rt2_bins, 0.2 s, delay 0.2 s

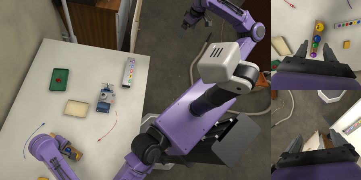R 366 -336 269, 0 0 -100, 0 100 0, 94. L 320 520 116, 1 -1 -100, -31 95 -1, 52. Base. Camera 110 334 949, 24 -30 -92, -66 -75 7

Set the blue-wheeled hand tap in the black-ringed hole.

0 128 128 128 128 128 128 0 128 128 128 129 128 126 113 128 128 128
